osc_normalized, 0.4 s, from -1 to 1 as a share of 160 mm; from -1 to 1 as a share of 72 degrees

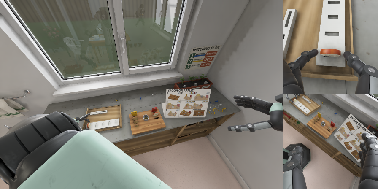R 514 -184 1295, 21 72 -66, 98 -10 19, 126, tips 0 -75 145, 23 74 147, 0 74 147, -23 74 147. L 201 674 814, 51 -46 -73, -74 -66 -10, 57, tips 0 38 144, 23 -103 129, 0 -36 146, -23 -103 129. Base. Head 31 46. Camera 122 43 1637, 59 36 -72, 52 -85 0

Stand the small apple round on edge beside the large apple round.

[-0.002, -0.002, 0.001, 0.000, 0.000, 0.000, -1.00, 0.000, 0.000, 0.000, 0.000, 0.000, 0.000, 0.000, 0.000, 0.000, 0.000, 0.000, 0.000, 0.000, 0.000, 0.000, 0.000, 0.000, 0.000, 0.43, 0.000, -0.075, 0.000, 0.000, 0.000, 0.000, 0.000, 0.073, -0.001, 0.000, 0.000, 0.000, 0.000, 0.000, 0.000, 0.000, 0.000]
